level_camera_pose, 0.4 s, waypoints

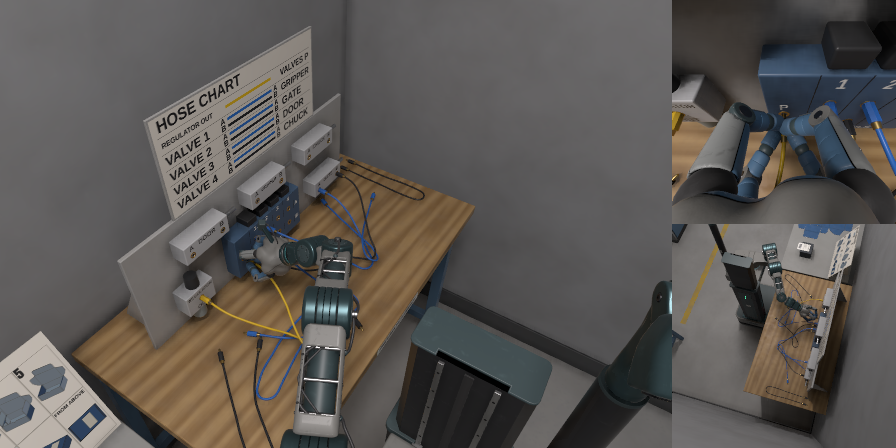R -221 1020 938, -69 58 44, 73 58 37, 11, tips 0 -12 151, 4 0 148, 0 18 155, -18 0 155. Base. Camera 1146, 1 69 73, 100 -1 0
R445755485431558544573558537011t500500500i500500500m500500500r500500500 B500500500

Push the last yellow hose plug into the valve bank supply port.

R444755485431558544573558537000t500512493i485500490m500468479r532500479
